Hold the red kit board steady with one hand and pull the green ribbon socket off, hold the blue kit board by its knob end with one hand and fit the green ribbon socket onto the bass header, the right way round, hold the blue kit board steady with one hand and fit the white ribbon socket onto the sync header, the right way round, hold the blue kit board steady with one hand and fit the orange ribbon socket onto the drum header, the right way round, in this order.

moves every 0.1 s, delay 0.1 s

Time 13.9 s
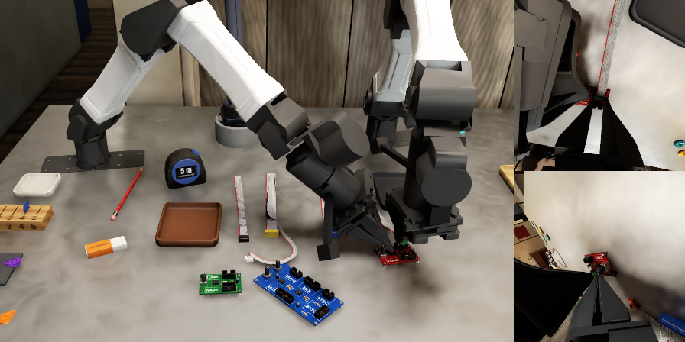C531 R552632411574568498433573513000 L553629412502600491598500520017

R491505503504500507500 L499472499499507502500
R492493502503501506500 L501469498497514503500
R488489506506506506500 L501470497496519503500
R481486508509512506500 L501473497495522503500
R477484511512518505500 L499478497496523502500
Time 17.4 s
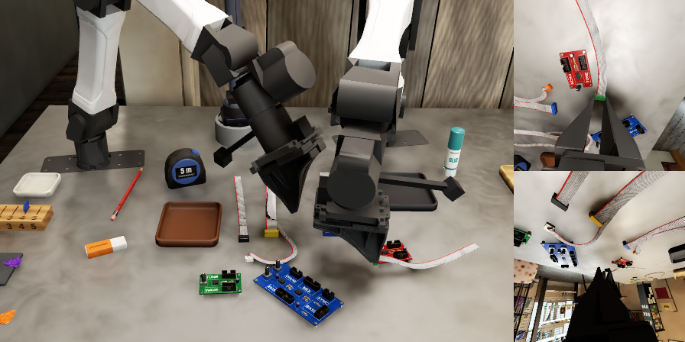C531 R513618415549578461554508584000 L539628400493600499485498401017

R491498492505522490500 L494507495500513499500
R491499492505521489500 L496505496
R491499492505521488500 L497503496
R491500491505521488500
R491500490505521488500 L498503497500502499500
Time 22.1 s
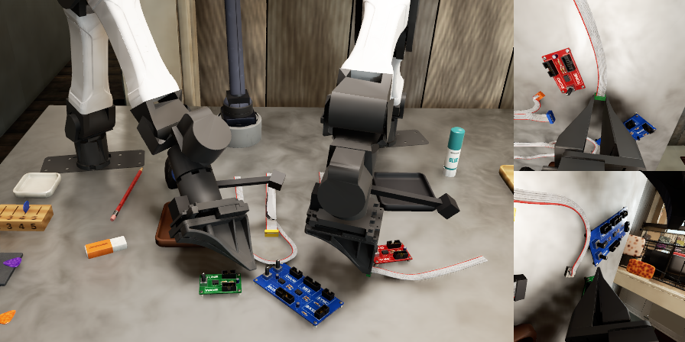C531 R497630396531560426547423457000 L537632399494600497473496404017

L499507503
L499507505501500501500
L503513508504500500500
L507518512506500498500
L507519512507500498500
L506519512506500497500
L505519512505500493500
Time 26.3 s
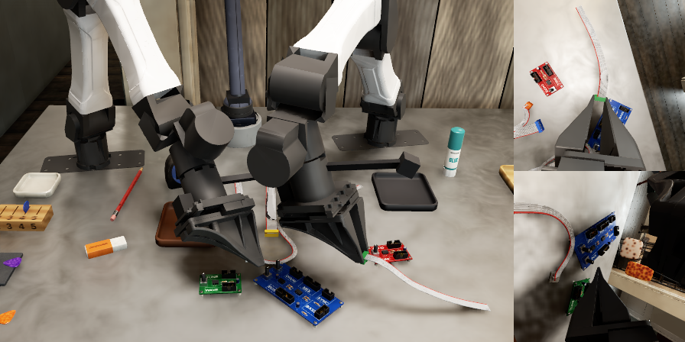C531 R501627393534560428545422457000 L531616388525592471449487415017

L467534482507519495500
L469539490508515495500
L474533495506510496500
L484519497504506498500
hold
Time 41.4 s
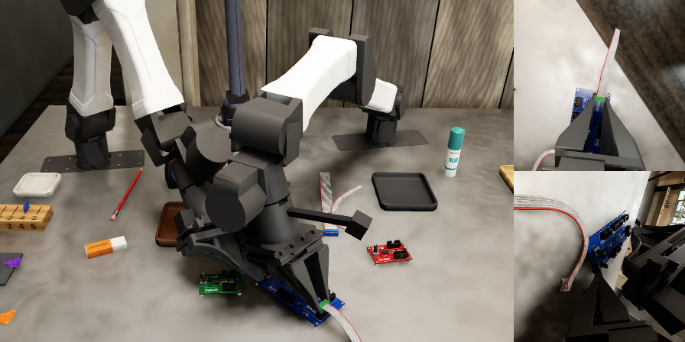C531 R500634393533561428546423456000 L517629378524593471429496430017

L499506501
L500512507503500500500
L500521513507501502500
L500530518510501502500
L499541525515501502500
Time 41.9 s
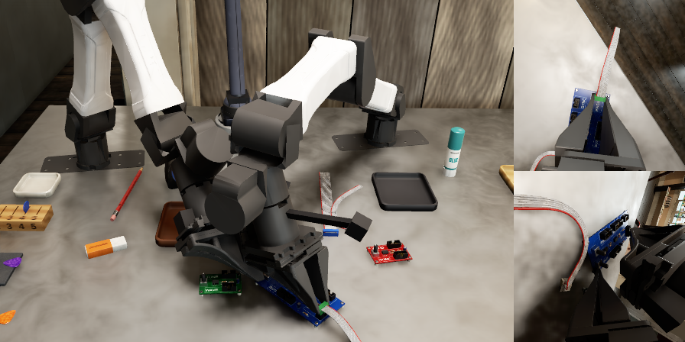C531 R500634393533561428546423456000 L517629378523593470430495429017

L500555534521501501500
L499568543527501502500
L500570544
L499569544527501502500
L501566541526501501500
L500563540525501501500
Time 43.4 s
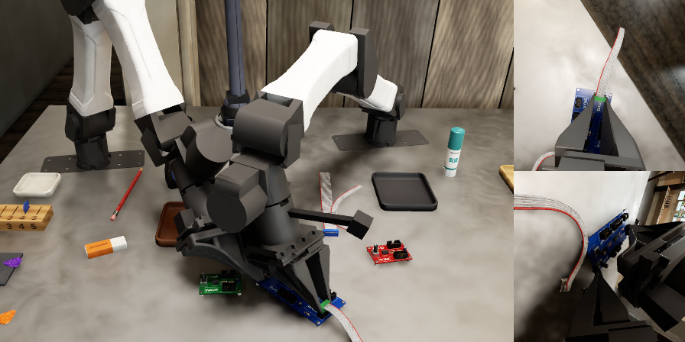C531 R500634393534561428546423456000 L519630380525593472431497428017

L511532529517506497500
L511535530518504497500
L508540530519497498500
L506544531520493499500
L502550532522493500500
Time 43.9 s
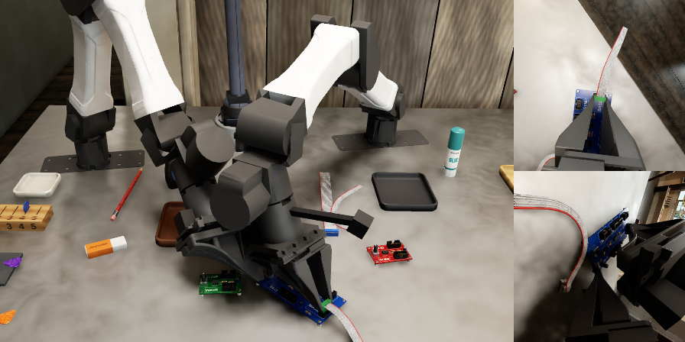C531 R500634393534561428546423456000 L519630380524593471428496430017

L500557534523497501500
L500566541526502502500
L500574547529504503500
L500575549530505503500
L499574548
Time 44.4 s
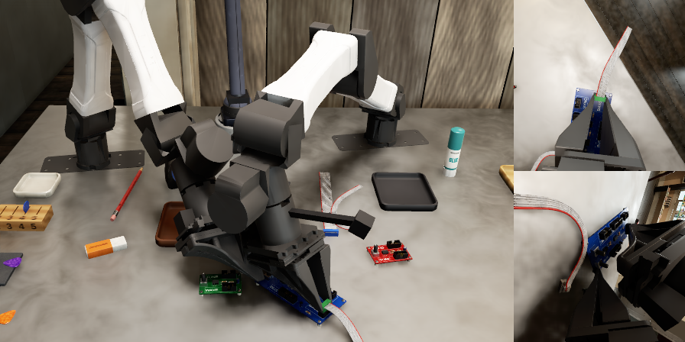C531 R500634393534561428546423456000 L518631380523593472431496428017

L499567543527503502500
L499559538524503502500
L500558536
L499559537524503502500
hold
L499559536
hold
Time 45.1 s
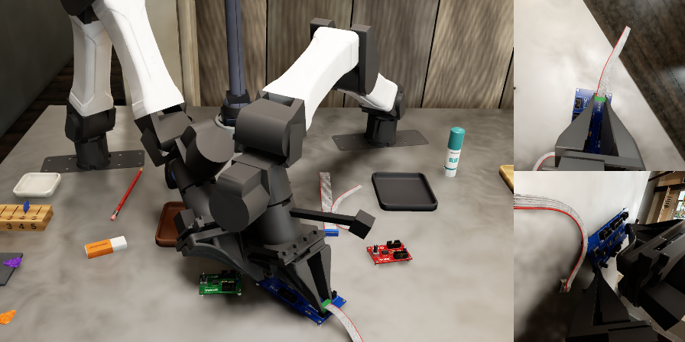C531 R500634393534561428546423456000 L519630380523593471430495428017

hold
L498544526518503501500
L499528515512503501500
L500509505504503500500
L499492498498503500510
L500490496498502500509
L499491497
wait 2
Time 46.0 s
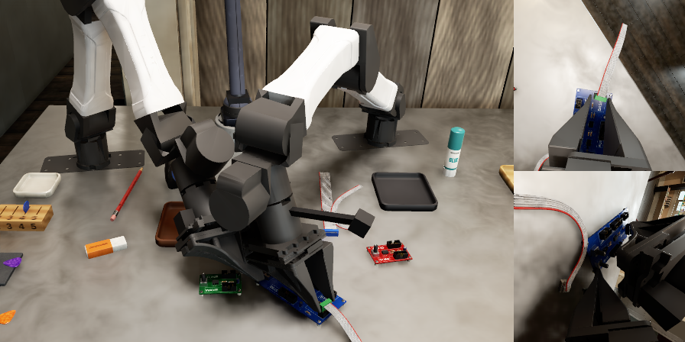C531 R500634393534561428546423456000 L519629379524592470430495429026

L498495497500501501500
L500496498501500502500
L503493498500499503500
L507492498499497503500
L507492499499497503500
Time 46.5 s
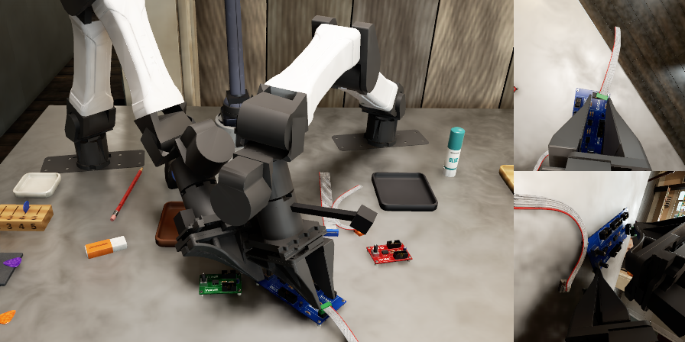C531 R500634393534561428546423456000 L519627379522593469430493429026

hold
hold
hold
hold
hold
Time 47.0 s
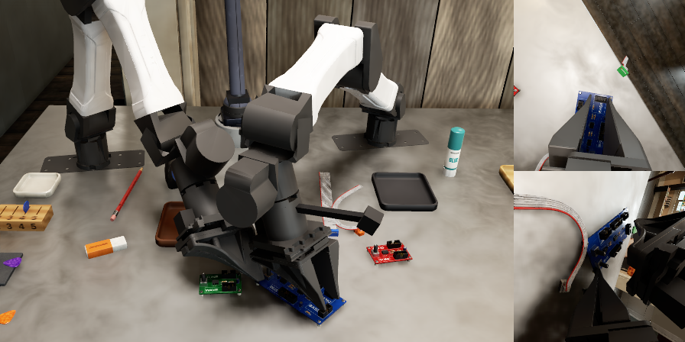C531 R500634393534561428546423456000 L521628379522593470432493427026

hold
hold
hold
hold
hold
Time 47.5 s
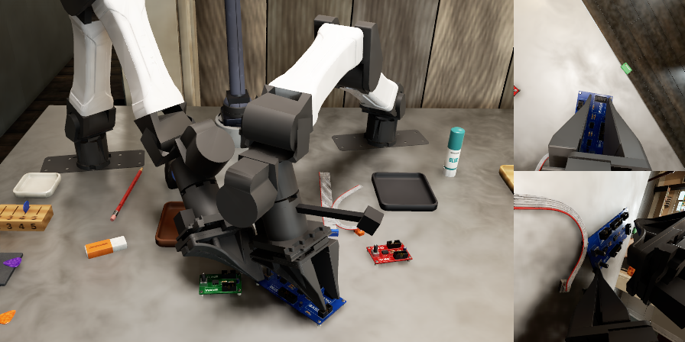C531 R500634393534561428546423456000 L521628379522593470432493427026

hold
hold
hold
hold
hold
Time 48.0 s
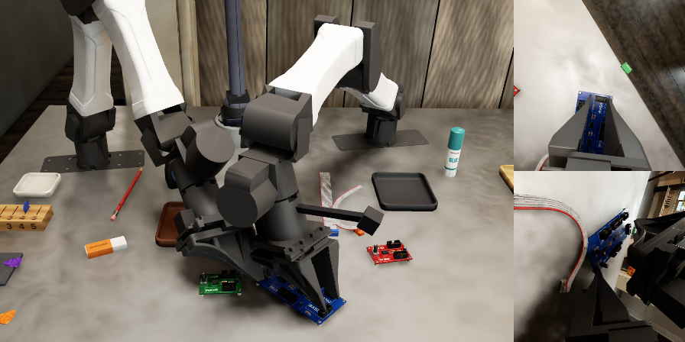C531 R500634393534561428546423456000 L521628379522593470432493427026

hold
hold
hold
hold
hold
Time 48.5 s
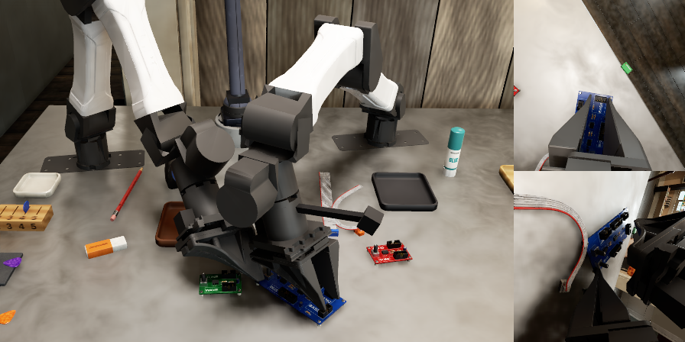C531 R500634393534561428546423456000 L521628379522593470432493427026

hold
hold
hold
hold
L500490498497499502500
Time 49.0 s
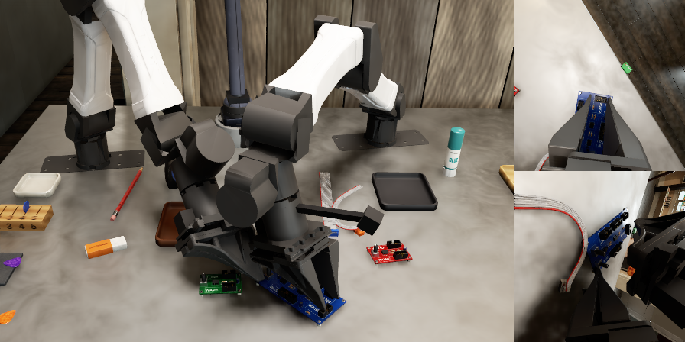C531 R500634393534561428546423456000 L521628379522593470432493427026

L500489498
L501489498497498503500
L501491498
hold
hold
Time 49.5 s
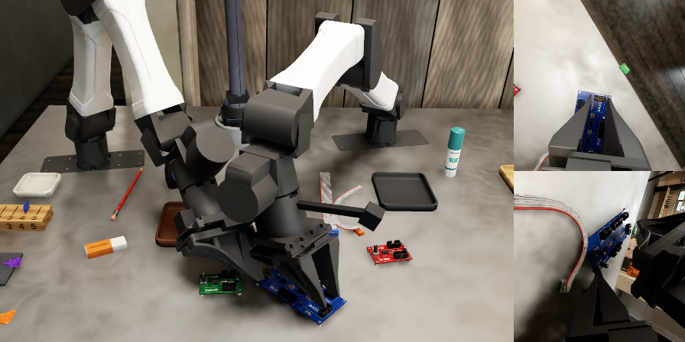C531 R500634393534561428546423456000 L521626379522593469432492427026

hold
L500489497496495505500
L499487495494491508500
L499486494492487510500
L500485494491483512500
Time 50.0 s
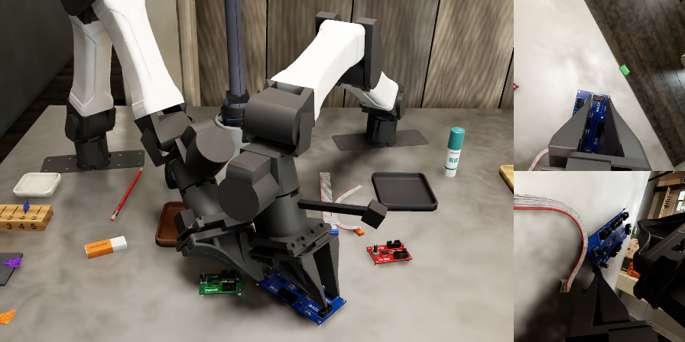C531 R500634393534561428546423456000 L521626378520593468437487424026

L500484493490481514500
L500483493490480515500
L500483492491480515500
L500483493491480515500
L500484493491480515500
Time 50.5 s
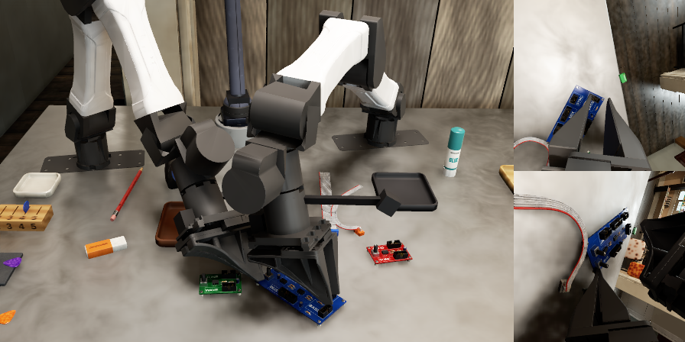C531 R500634393534561428546423456000 L521623377514592463464470412026

L501488494492480514500
L501488493492480514500
L501487493492480515500
L500488493493480515500
L500489493493480515500
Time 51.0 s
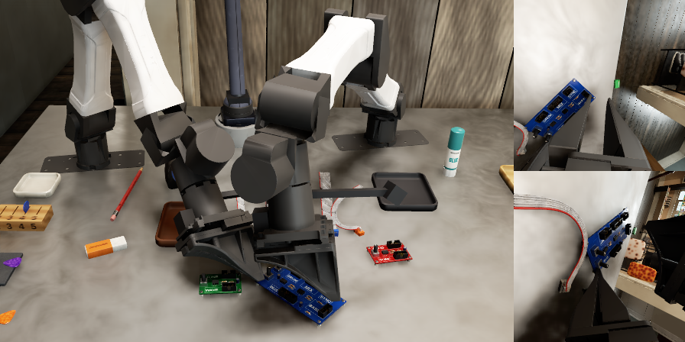C531 R500634393534561428546423456000 L522621376509591458496459409026

L500488492493480515500
L500493493494481514500
L500500493495480513500
L501508494497480513503
L501509493497480513500
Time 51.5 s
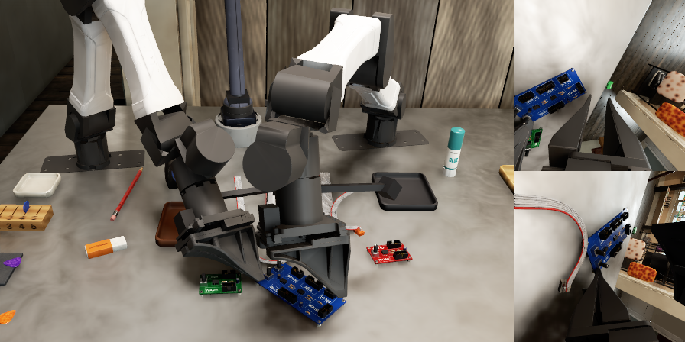C531 R500634393534561428546423456000 L522619374505588453530454417027

L502508492497480513500
L501505491496480513500
L501505492497480513500
L501505491497480513500
L501505491496480513500
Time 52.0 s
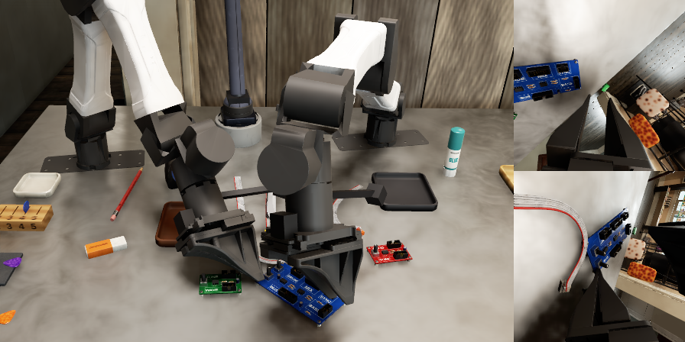C531 R500634393534561428546423456000 L523620372503586450561459432029

L501505491496480513500
L501506491496480513500
L504511493498480512500
L506515495498479511503
L505516494498479511500
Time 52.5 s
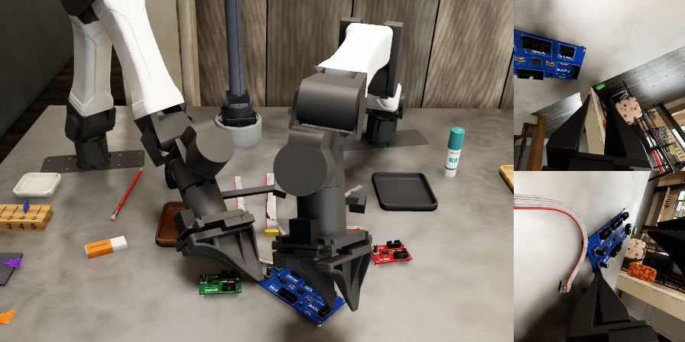C531 R500634393534561428546423456000 L524621369503584445584469456029

L504516494498479511500
L504512492497479512500
L505513491497479512500
L505514491497479511500
L504514490496479511500
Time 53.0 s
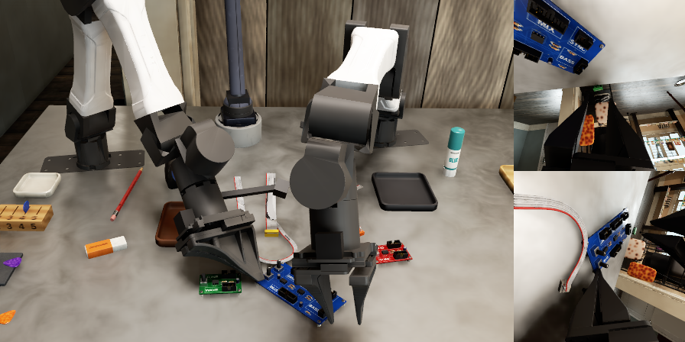C531 R500634393534561428546423456000 L525624366505581442598484485032

L504514490496480511500
L504515490496481511500
L504513492497485509500
L503510494497488506500
L503507496
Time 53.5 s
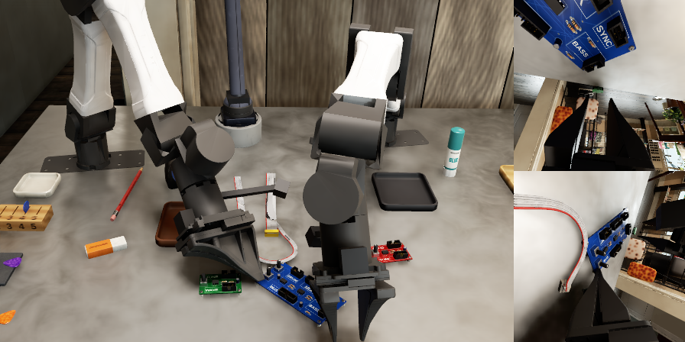C531 R500634393534561428546423456000 L525627362507579439599499511032

hold
L503503498500498501500
hold
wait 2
L501506496499498501500
L500509495498498502500
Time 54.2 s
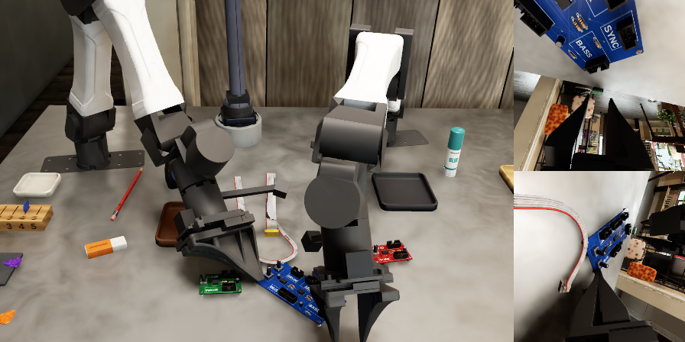C531 R500634393534561428546423456000 L525628362508578438599501515032

L500511494497498502500
L501514497
L501511498499498501500
L501506497
hold
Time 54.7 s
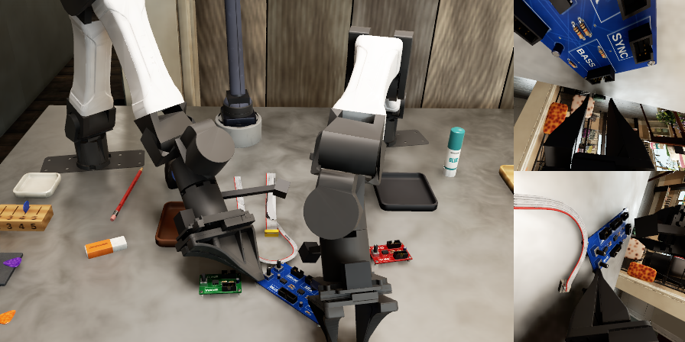C531 R500634393534561428546423456000 L525631360508577437599503516032

hold
L500506496498498502500
hold
L500507496498497502500
L500507496498498502500
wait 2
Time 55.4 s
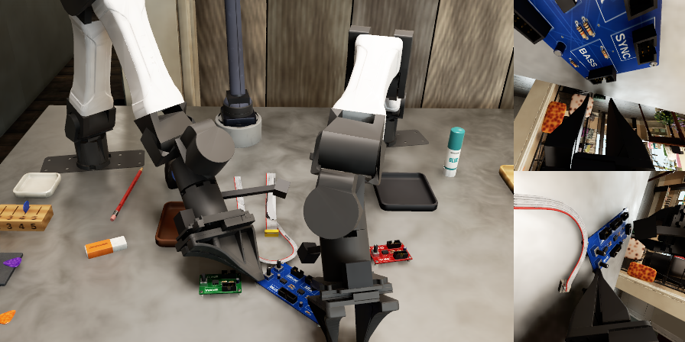C531 R500634393534561428546423456000 L525631360508577436598504517032

hold
L500507496499499502468
hold
hold
hold
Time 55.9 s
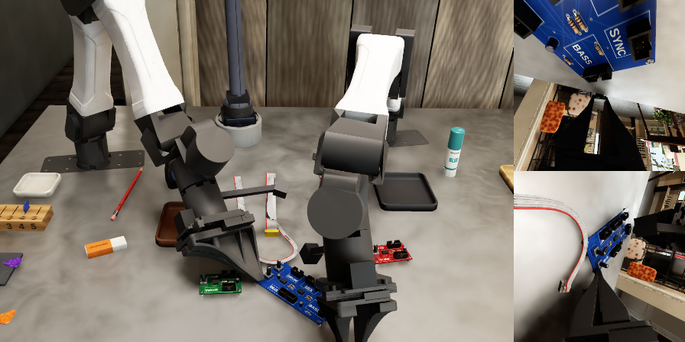C531 R500634393534561428546423456000 L526631360509576436598504518017

hold
hold
hold
hold
hold
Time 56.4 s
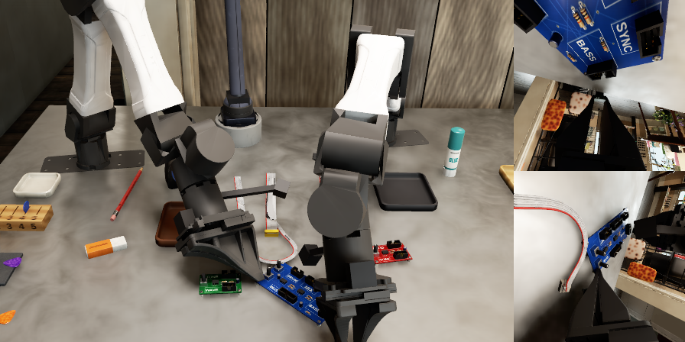C531 R500634393534561428546423456000 L525631359508576435598505518017

hold
hold
hold
hold
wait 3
L498493502497498500500
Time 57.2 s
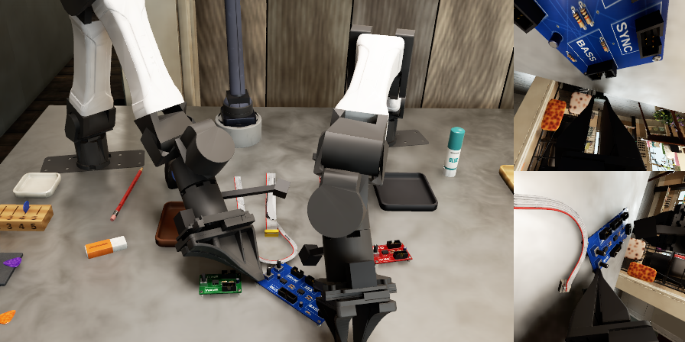C531 R500634393534561428546423456000 L525631359508576435598505518017

L500479506494497498500
L509471515495491497500
L516466522495486499500
L522466523496481501500
L527473527499478501500
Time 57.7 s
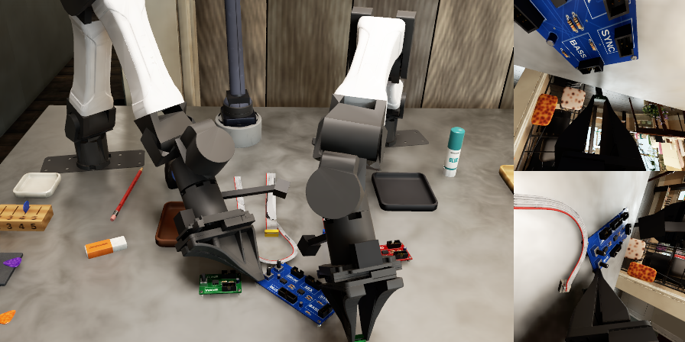C531 R500634393534561428546423456000 L529625364518573434596503529017

L528484527501477501500
L529493528503477502500
L531498527504477502500
L532498525503476502500
L532497522502476502500
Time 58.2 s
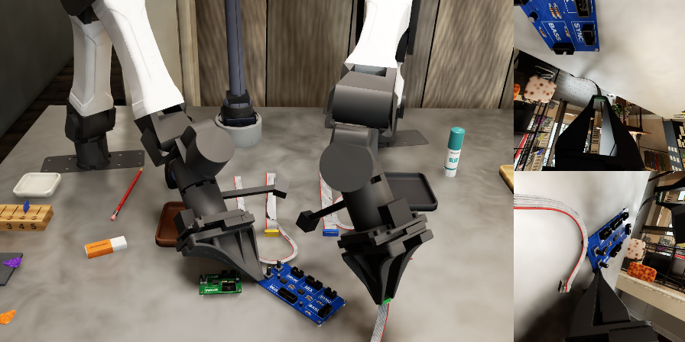C531 R500634393534561428546423456000 L540621375535576445581504558017

L531496521501476502500
L530497520501477502500
L529499520502477502500
L527504520503477502500
L524508519503477503500
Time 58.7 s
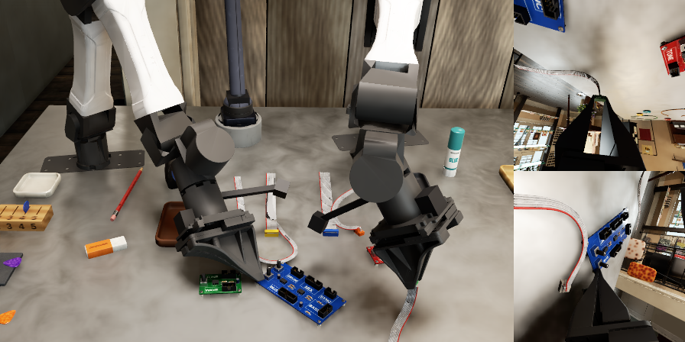C531 R500634393534561428546423456000 L551623383548579462557504582017

L517509517503477504500
L509510517503477505500
L498514518504478507500
L488517520504480508500
L480518517504484507500
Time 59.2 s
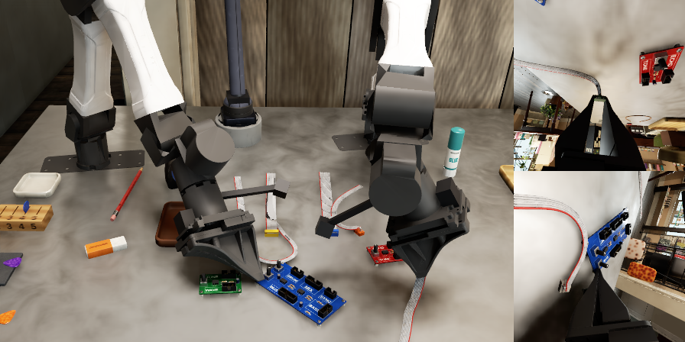C531 R500634393534561428546423456000 L555626391551584482528504596017

L472516513502489505500
L465514510502494503500
L464512508
L470512506
L478512506
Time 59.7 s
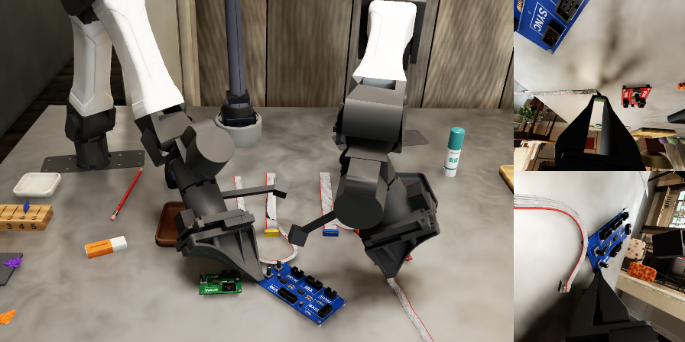C531 R500634393534561428546423456000 L544631396548587490515504599017

L486511505
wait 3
R477545525513499515500
R485533519509500511500
R490523512506501507500
R495513507503501504500
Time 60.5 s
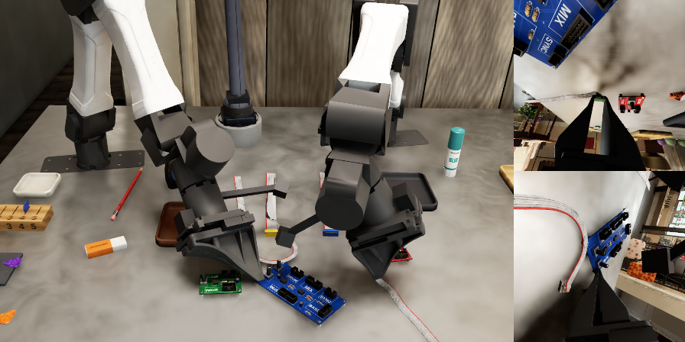C531 R501633394534560428546423457000 L541632396548587489514504599017

R499502501500501500500
R503492497498500498500
R502486498
R499481501500499500500 L494507503502501501500
R491471507503497502500 L494501503501505500500
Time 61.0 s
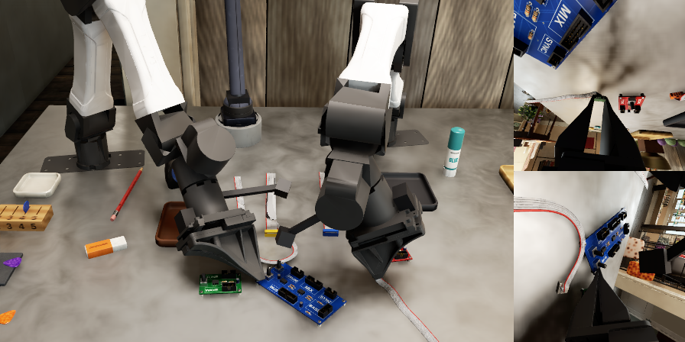C531 R501632393534559427545422457000 L541632396548587489514504599017

R484462512506494504500 L493496504499510498500
R474456518509492505500 L490495506498516497500
R466457523512491506500 L486495508498520497500
R462461527514490506500 L483495509498522498500
R465466527514490505500 L482496510499523498500
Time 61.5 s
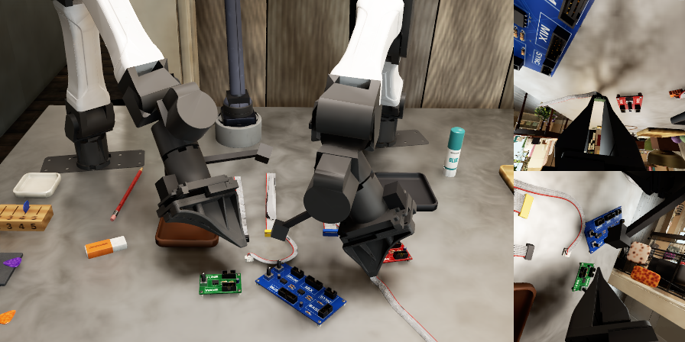C531 R492620399534570437554430452000 L538631398549585481529505595017

R472473523511492504500 L482497511499523498500
R480479517508495502500 L482498512498523497500
R488485510504497500500 L482498513498523497500
L482498514498523497500
L481499514498522498500
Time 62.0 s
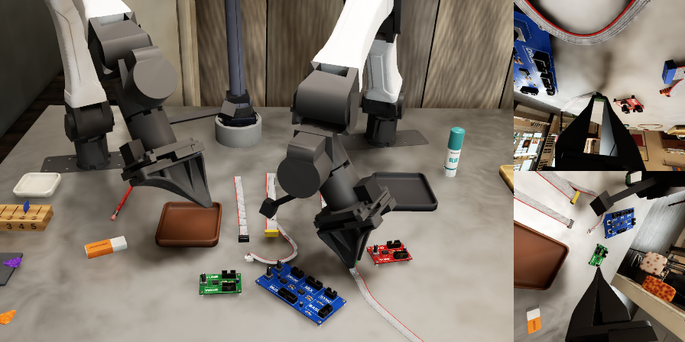C531 R481612409535581453563443447000 L531631402544582464559504581017

L481500515498521499500
L483500513498517500500
L486500512499514500500
hold
hold
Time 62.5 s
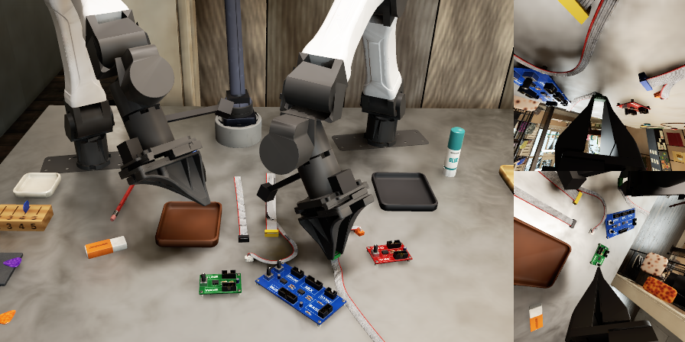C531 R480612409535581454563443447000 L525630406535580451578504562017

hold
L495500504501502501518
hold
L496500504
R500492498
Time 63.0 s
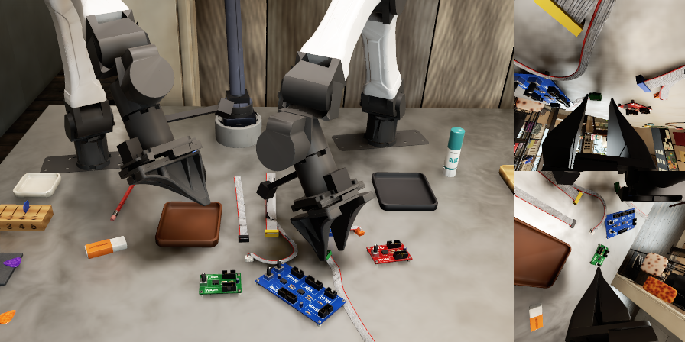C531 R480612409536581454563443447000 L524631407534579450580504560035

L497498503
L497489501499500501500
L498479499498499501500
L497473498497499501500
L496472497
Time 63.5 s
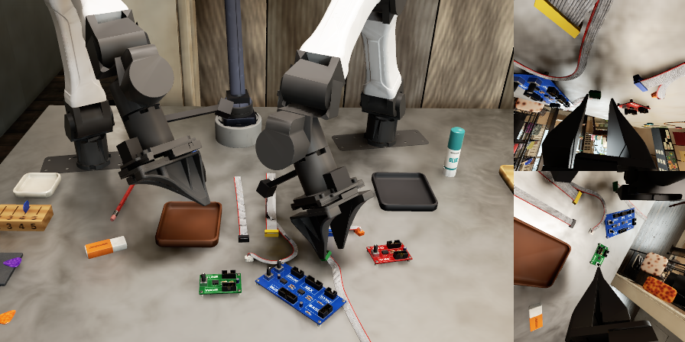C531 R480611409536581454563443447000 L524629408534580450580503560035

L496478498
L497485498
hold
hold
R507503497497497498500 L497491496499504501500
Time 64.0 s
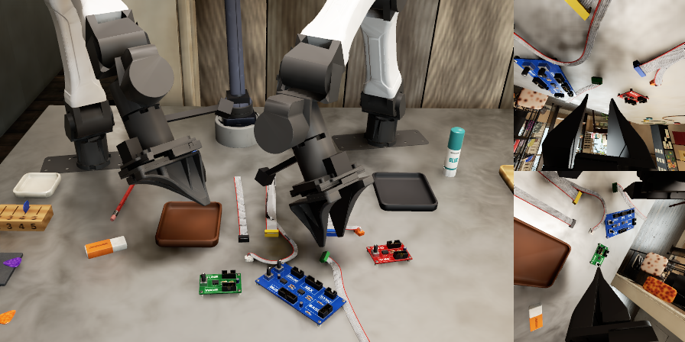C531 R480611409536581454563443447000 L523624408534579449580504560035

R515515494495495496500 L496490494501509501500
R527527485490494493500 L495490494503515501500
R535538480487494491500 L496490494505519501500
R539542476485494490500 L498491494506521501500
R537541476485495491500 L498492494505522501497
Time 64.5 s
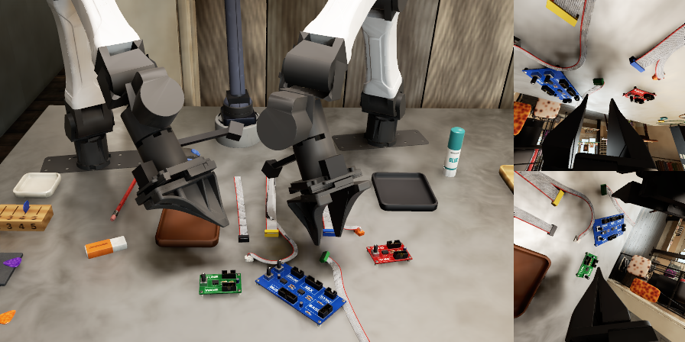C531 R490618402545570445559430459000 L523624407526583450589500545035

R531534479487496492500 L498496495506522500497
R523526486490497494500 L498499495506522499500
R513518493 L498501495506523499500
L499506496507523498500
R501509502 L500508499508523498500
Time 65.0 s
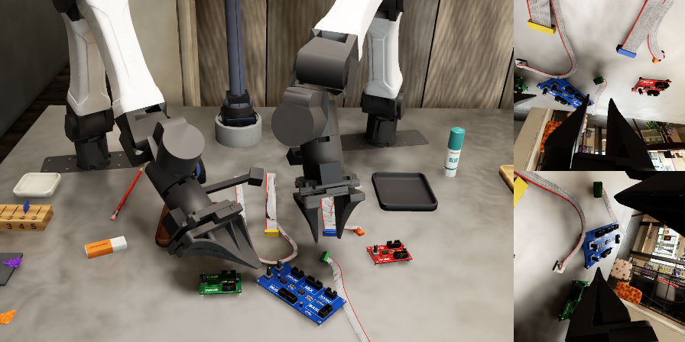C531 R501628394555555437552419474000 L522623406510587452599495513032

L501507501508523497500
L501504502507523498500
L501503500506523498497
L501502499505523498500
L501503498505523498500
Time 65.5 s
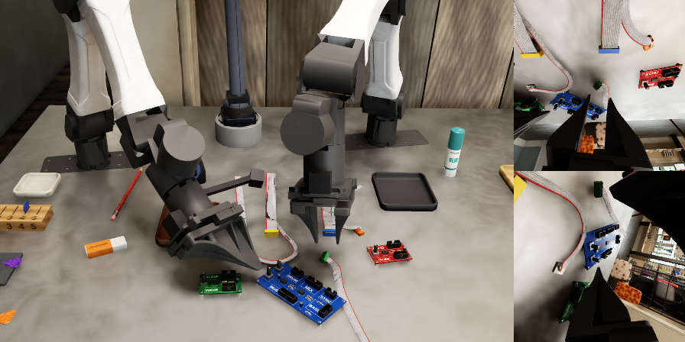C531 R501629394555555437552419474000 L522625407498591459597492479029

L501503499505524498500
L501503499505524498500
L501502499504524499500
L501502499504523499500
L501502499504523499500
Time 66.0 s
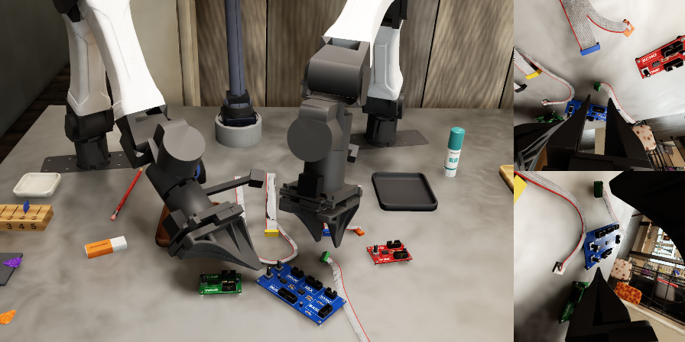C531 R501629394555555437552419474000 L523625407487594467584492446029

L501503499504523498500
L501503499504524499500
L501503499504524499500
L501502499504524499500
L500502499504523500500
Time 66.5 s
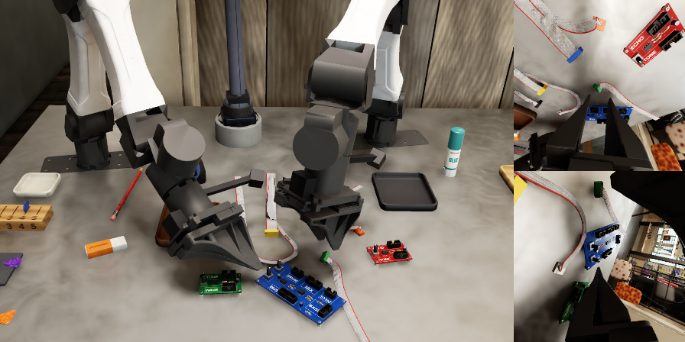C531 R501629394555555437552419474000 L523626406479595477560494420029

L500502499504524500500
L501503499504524500500
L501503499504523501500
L501503499504523501500
L501503499504523502500
